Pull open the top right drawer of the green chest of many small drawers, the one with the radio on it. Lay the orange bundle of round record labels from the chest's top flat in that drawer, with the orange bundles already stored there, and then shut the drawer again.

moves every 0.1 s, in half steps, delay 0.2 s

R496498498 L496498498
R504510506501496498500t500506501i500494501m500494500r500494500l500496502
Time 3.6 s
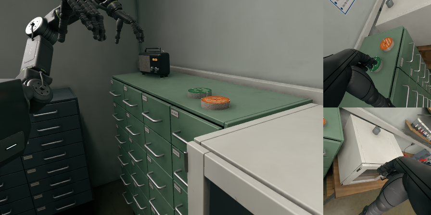C517 R457495374500600500596500470081t513490603i518589604m503590605r489590602l476588586e379465330 L468499477500600500405500530081t513510603i518411604m503410605r489410602l476412586e379486490

R516526518501492494500t500511501i500489501m500488500r500488500l500491504
R533550534500486489500t500511501i500487501m500488500r500488500e537512496
R550572550502478486500t500512500i500489500m500488500r500489500e560522494
R564588563501474483500t500511500i500489500m500488500r500488500l501493502e584536487
R572598569502470481500t500511500i500490500m500489500r500489500l501489502e600548487
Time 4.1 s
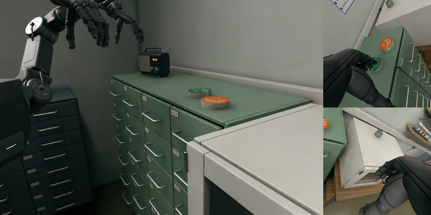C517 R462501378504600500597496476062t513502605i518575606m503577605r490577602l476579590e383467330 L467499477500600500404500530081t513510603i518411604m503410605r489410602l476412586e379486490

R573602573503468479500t501513499m500496499r500494500e599552498
R574604574505468478500t500501500i500499500m500498500r500499500l500495501e596560505
R572604575505468478500t500503500i500497500m500498500r500499500l500498500e599570509
R571606577505468478500t499498500i500500499e606586507
R572606575503468477500i500499500m500499500e610602507
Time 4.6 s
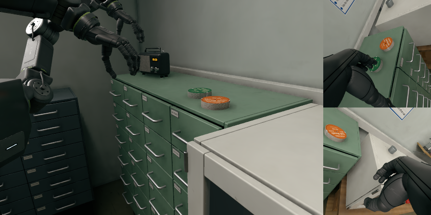C517 R478521392517599503599483496041t513513604i518566606m503567605r490567602l477569592e402477330 L468499477500600500404500530081t513510603i518411604m503410605r489410602l476412586e379486490

R574606576503466477500i500501500e609618511
R574606574503468477500e603634515
R574604574504468480500e595646522
R573606573504470480500e584658528
R571608573503470479500e569662537
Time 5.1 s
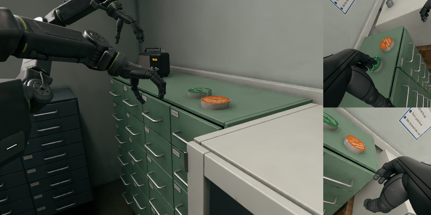C517 R493542408528595510594470518041t512513604i518566605m503566605r490566602l477568592e423500332 L468499477500600500404500530081t513510603i518411604m503410605r489410602l476412586e379486490

R566612568503470477500e553668539
R561616564503470477500e535658544
R551608553503472477500e519642537
R537592540502476481500e509612534
R521566527502484486500
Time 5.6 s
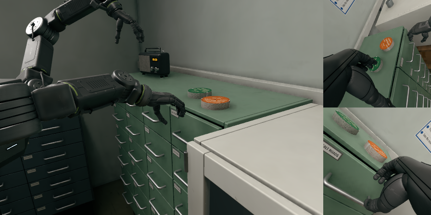C517 R507563422538591518584458535041t512513604i518566605m503566605r490566602l477568592e433530339 L468499478500600500404500530081t513510603i518411604m503410605r489410602l476412586e379486490

R510536513501490492500
hold
hold
hold
hold
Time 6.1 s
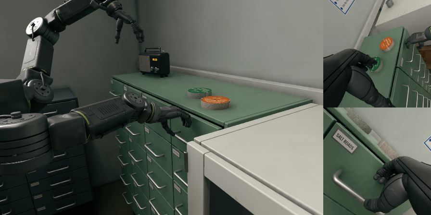C517 R510571426541588522578453541041t512513604i518566605m503566605r490566602l477568592e434539342 L468499477500600500404500530081t513510603i518411604m503410605r489410602l476412586e379487490

hold
hold
hold
R495496496
hold
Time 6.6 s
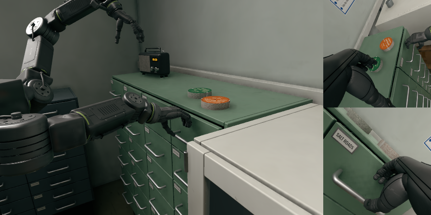C517 R511571426541588522578453541041t512513604i518566605m503566605r490566602l477568592e434539342 L468499477500600500404500530081t513510603i518411604m503410605r489410602l476412586e379487490

hold
hold
R496502498i500499500r500499500l500499500
R501516503t500505500i500495500m500495500r500495500l500494500
R506534507
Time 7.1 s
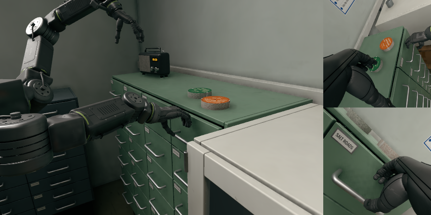C517 R510571425541588522578453541041t512513604i518566605m503566605r490566602l477568591e434539341 L468499477500600500404500530081t513510603i518411604m503410605r489410602l476412586e379487490

R509550508i500495500m500495500r500495500l500495500
R509558508t500504500i500495500m500495500r500495500l500495500e495544531
R508554506i500495500m500495500r500495500l500495500e491552525
R505546502t500504500i500494500m500495500r500495500l500495500
R504532502t500504500i500494500m500495500r500494500l500495500
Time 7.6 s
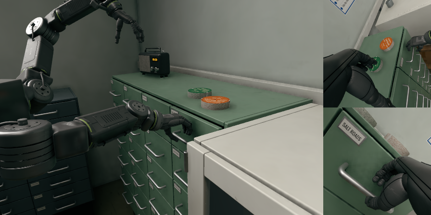C517 R513580427541588522578453541027t512519604i518558605m503558605r490558602l477559592e433545345 L468499478500600500404500530081t513510603i518411604m503410605r489410602l476412586e379486490

R502520501t500504500i500494500m500495500r500494500l500495500
R500510500t500504500i500494500m500495500r500494500l500495500
Rt500504500i500494500m500495500r500494500l500495500
Rt500504500i500494500m500495500r500494500l500495500
Rt500504500i500494500m500495500r500499499l500501500
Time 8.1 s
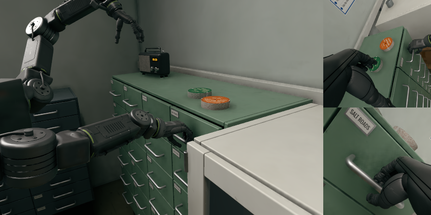C517 R514585427541588522578453541013t513524604i518549606m503551605r490550603l477552592e432549347 L468499478500600500404500530081t513510603i518411604m503410605r489410602l476412586e379486490

Rt500505500i500499499m500495500
Rt500505500m500495500r500501499
Rt500505500m500495500
Rt500505500 Lt500501500i500499500
Rt500505500m500500499 Lt500506498i500493497m500496498r500498499
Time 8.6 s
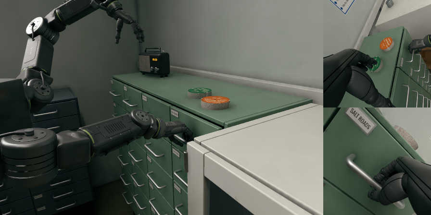C517 R514585427541588522578453541003t513531604i518548605m503544606r489550602l477553592e432549348 L468499477500600500404500530081t513510603i518411604m503410605r489410602l476412586e379486490

Rt500505500m500500499 Lt499513493i500486492m500490494r500493496l500496497
Rt500503499i500498500m500497499 Lt500517489i500482488m500484490r500489493l499492495
Ri500497499m500496499 Lt499515489i500485488m500484489r500482488l498486488
Rt500503498i500496499m500495499 Lt499509492m500489492r500486490l498485486
Lm500494494r500491493
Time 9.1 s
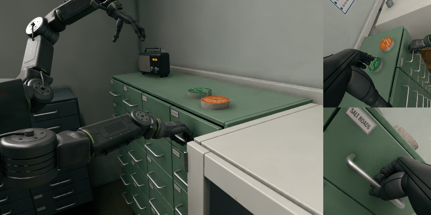C517 R514585427541588522578453541000t513535604i518548606m503543606r489550602l477553592e432549348 L468499477500600500404500530081t512527594i518395596m503396596r489399595l476406581e379486490

Lm500497497r500496496
Li500499499l499498497
R491496496t502519492i499489496m501493496r500498499l500499500 L506504492t501500499r500499499e515506506
R489496495t505533480i498481491m502488493r501496498l500498500 L525514483500502500500t502500499e535514515
R481496489t507539471i498476486m502485491r501495498l500497500 L552530471500504500500
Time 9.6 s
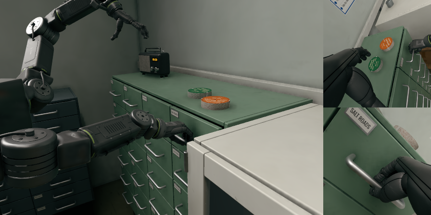C517 R514585428541588522578453541000t513536604i518546605m503542606r489549602l477553592e432549347 L468499477500600500404500530081t511531589i518390590m503389591r489389587l474396571e379486491

R468494484499500502500t507537472 L578546458500506500500
R445492471498500504500t507535474l501495499 L595558448501506498500
R418492457498502505500t507534475 L604564439501508498500e604508502
R391490441497502507500l501494498 L607566436501508498500
R372490433496500509500r500496499 L611566437499508497500
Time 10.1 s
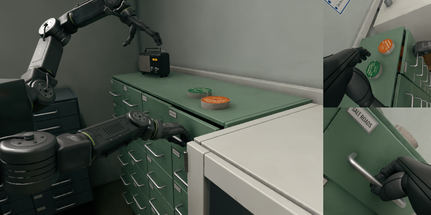C517 R509586425540589521579455542000t513540602i518545604m503540605r490548601l477553592e433550340 L485508470499600500406499533081t513531589i518390590m503389591r489389587l474396572e392487492

R365490430495500511500l501495499 L616570440499508497500
R362490426495500511500l501496499 L618572441499508497500
R360492425495502511500 L618572441499508497500
R358492425493502512500r500496499e482496418 L616570440499508497500
R365490430493502512500 L616570440500508496500e625534446
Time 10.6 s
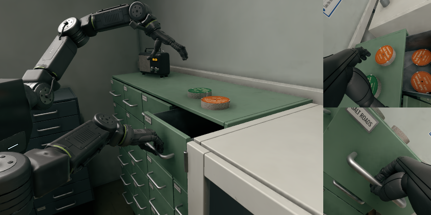C517 R484586412534592518581461543000t513539602i518545604m503540605r490547601l477553592e432549319 L508522459499600500408499538081t513531589i518390590m503389591r489389587l474396572e415488487

R380490436495500511500 L617570438500508496500e626550442
R404492449496500509500r501495498 L617568438e628564438
R429492462i498478488e491482470 L616568440499506497500e624572426
R454492475e496478485 L606562448499506497500
R472492485 L587552455499506497500
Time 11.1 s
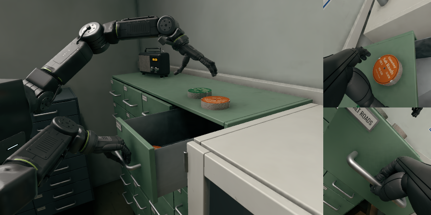C517 R462586400529595515584468544000t513539603i518544604m503539605r490546601l477553591e428549307 L532535447499600500410499543081t513531589i518390590m503389591r489389587l474396572e439497475

L560536468499506497500
Rt506534475 L531518479
hold
hold
L493496495
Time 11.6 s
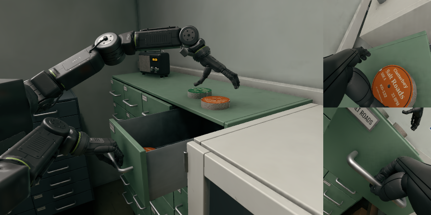C517 R459586399528595515584469545000t513539602i518544604m503539605r490545601l477553591e428547305 L545543441499600500411499546081t513531589i518390590m503389591r489389587l474396572e451505464

hold
hold
hold
L491496496
L489496495
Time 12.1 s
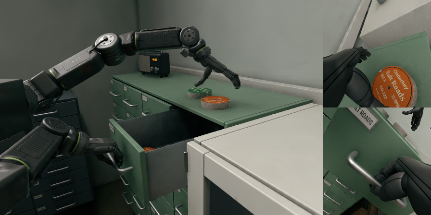C517 R459586398528595515584469545000t513539603i518544604m503539605r490545601l477553591e428547305 L545543441500600500411500546081t513531589i518390590m503389591r489389587l474396572e451505464

L486494496
hold
Rt506534476
hold
L495498498
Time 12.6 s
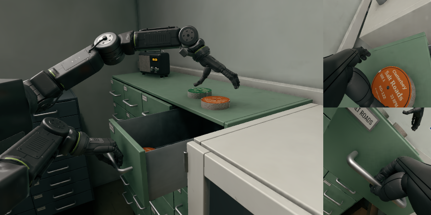C517 R459586399528595515584469545000t513539603i518544604m503539605r490545601l477553591e428547305 L544542441500600500411500546081t513531589i518390590m503389591r489389587l474396572e450504465

hold
Rm501489493 L495502498t500497504i500503503m500503503r500504503l502504504
L494516499t500495505i500505504m500505504r500505504l502505505
L494534499i500505504m500505504r500505504l501505505
Rm501489493 L495548502i500506504m500505504r500504504l500505504
